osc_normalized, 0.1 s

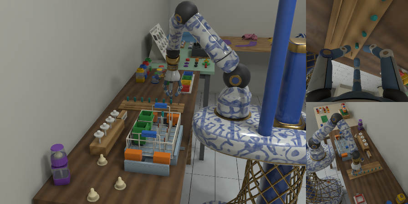R 383 -273 69, 1 0 -100, 4 -100 0, 36, tips 0 -26 146, 22 13 147, -23 13 146. Base. Camera 121 1182 686, 23 -88 -41, -97 -24 -1

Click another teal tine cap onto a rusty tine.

[0.000, 0.000, -0.046, 0.000, 0.000, 0.000, 0.54, 0.000, 0.011, -0.004, -0.008, -0.010, 0.000, 0.009, -0.006, 0.000, 0.000, 0.000, 0.000]
